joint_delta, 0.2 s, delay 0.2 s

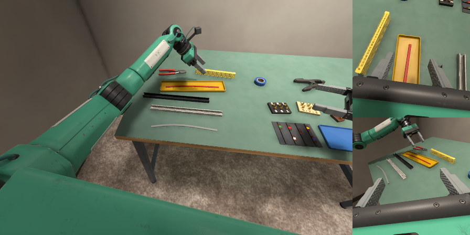R joints 20 45 9 95 -65 78 -56, 595 -376 211, 38 91 -17, 92 -39 -2, 110. L joints 68 9 -40 48 -99 79 -59, 812 27 134, 11 -72 -69, -99 -15 -1, 70. Torso joints 629. Camera 130 15 564, 61 13 -78, 21 -98 0

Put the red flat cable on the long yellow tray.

L504505502506504508503500
